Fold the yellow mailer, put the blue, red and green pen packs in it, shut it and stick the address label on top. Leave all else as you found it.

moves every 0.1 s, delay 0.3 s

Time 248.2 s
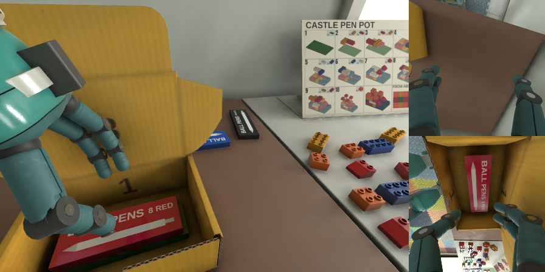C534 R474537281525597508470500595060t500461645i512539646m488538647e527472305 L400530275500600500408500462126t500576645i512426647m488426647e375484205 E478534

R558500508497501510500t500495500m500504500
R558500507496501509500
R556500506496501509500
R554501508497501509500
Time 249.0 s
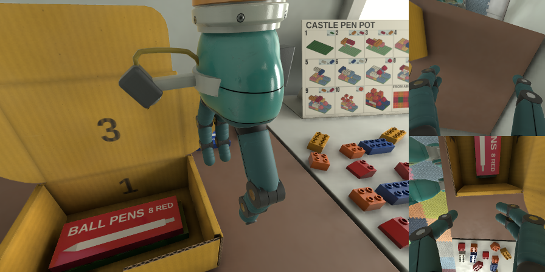C534 R510538287503600501472500596069t500456645i512542646m488542647e574472313 L400530275500600500408500462126t500576645i512426647m488426647e375483205 E478534

R525500550500507500500
R523501549500506499500
R513501546500505499500
R499503542
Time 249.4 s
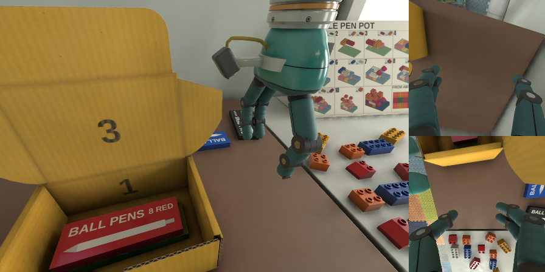C534 R525538304500600499480500598069t500456645i512542646m488542647e597467306 L400530275500600500408500462126t500576645i512426647m488426647e375484205 E478534

R478505536
R461505532501498500500
R453506530501497500500e451510518
R452506529501497500500e448508515
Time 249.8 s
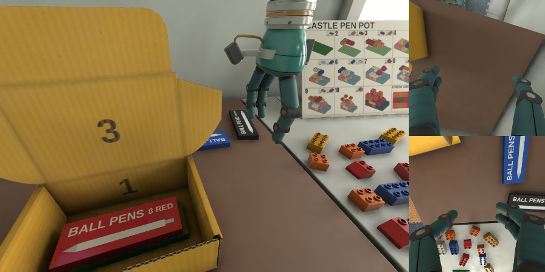C534 R528539323500600499486501599069t500456645i512542646m488542647e600467304 L400530275500600500408500462126t500576645i512426647m488426647e375484205 E478534

R453507529501497500500e447509511
R456506528501497500500
R473504517501498500500
hold
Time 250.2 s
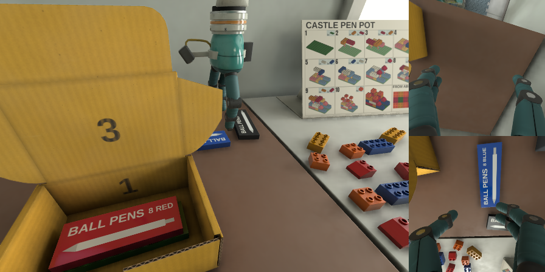C534 R508541336501600499482501598069t500456645i512542646m488542647e580471312 L400530275500600500408500462126t500576645i512426647m488426647e375484205 E478534

R500500501
R501500500
R500503499
R496517499501501501500
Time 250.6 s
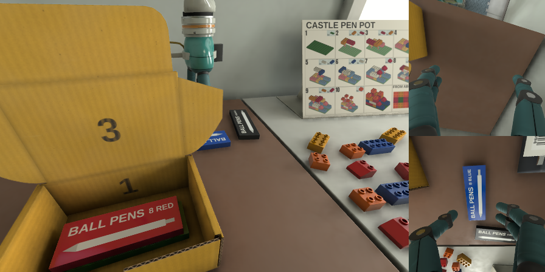C534 R498543342501600499480501598069t500456645i512542646m488542647e565473313 L400530275500600500408500462126t500576645i512426647m488426647e375484205 E478534

R493532498
R494540499
R496539500
R498528499
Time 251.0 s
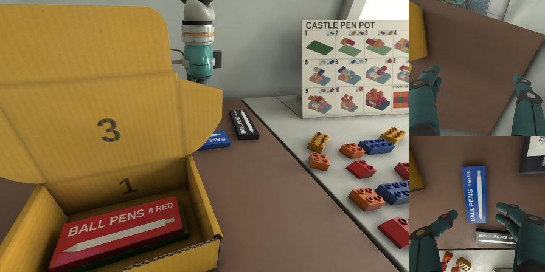C534 R497548342500600500481500598069t500456645i512542646m488542647e565475313 L400530275500600500408500462126t500576645i512426647m488426647e375484205 E478534

R499516499
R500507500
hold
hold
